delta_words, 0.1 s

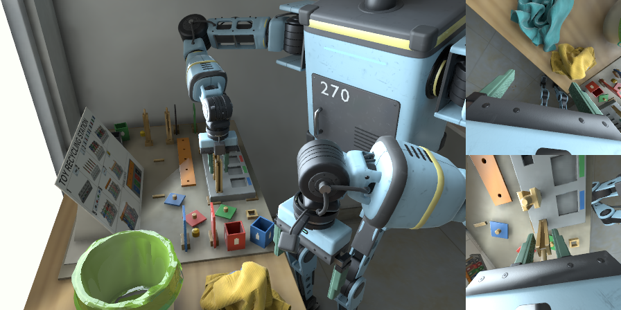R -42 646 938, 0 100 0, 99 0 17, 34. L 129 503 424, 0 100 0, -65 0 76, 110. Base. Camera 771, 0 54 84, 100 -1 0

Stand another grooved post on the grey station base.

R right 0 tipaway 0 open 3 L right 0 B500500500
